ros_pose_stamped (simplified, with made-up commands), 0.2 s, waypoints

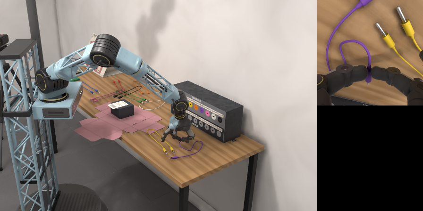R 753 -109 59, 6 27 -96, -91 41 6, 4, tips 0 -16 158, 30 96 176, 0 11 161, -30 96 176. Base. Camera 611 -1929 1112, 1 91 -42, 100 -1 0
pose: {position: {x: 0.7529, y: -0.1093, z: 0.0588}, orientation: {x: -0.535, y: 0.833, z: 0.099, w: 0.101}}
gripper: {position: 0.0039}
thumb: {thumb_x: 0.0000, thumb_y: -0.0162, thumb_z: 0.1583}
index: {index_x: 0.0303, index_y: 0.0956, index_z: 0.1757}
middle: {middle_x: 0.0000, middle_y: 0.0110, middle_z: 0.1607}
ring: {ring_x: -0.0303, ring_y: 0.0956, ring_z: 0.1760}
base: {forward: 0.0000, left: 0.0000, turn_left: 0.000}

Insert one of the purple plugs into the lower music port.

pose: {position: {x: 0.7732, y: -0.1037, z: 0.0786}, orientation: {x: -0.506, y: 0.851, z: 0.091, w: 0.102}}
gripper: {position: 0.0000}
thumb: {thumb_x: 0.0000, thumb_y: -0.0053, thumb_z: 0.1522}
index: {index_x: 0.0303, index_y: 0.0946, index_z: 0.1766}
middle: {middle_x: 0.0000, middle_y: -0.0069, middle_z: 0.1496}
ring: {ring_x: -0.0303, ring_y: 0.0941, ring_z: 0.1767}
